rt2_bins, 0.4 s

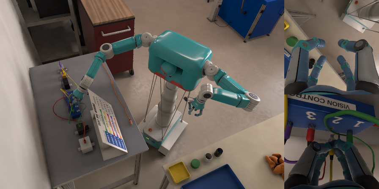R 698 -462 89, 64 -20 -74, 69 56 45, 4, tips 0 -2 121, 6 0 123, 0 15 122, -15 0 121. L 345 308 271, 6 -11 -99, -29 -95 9, 39, tips 0 26 123, 26 0 123, 0 -26 123, -26 0 123. Base. Camera 1212 445 1419, -53 -32 -78, -58 81 6

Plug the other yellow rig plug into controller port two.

0 128 128 124 127 128 129 255 128 128 128 128 128 128 128 128 128 128 128 128 128 128 128 128 128 128 176 128 128 128 128 128 128 128 128 128 128 128 128 128 128 128
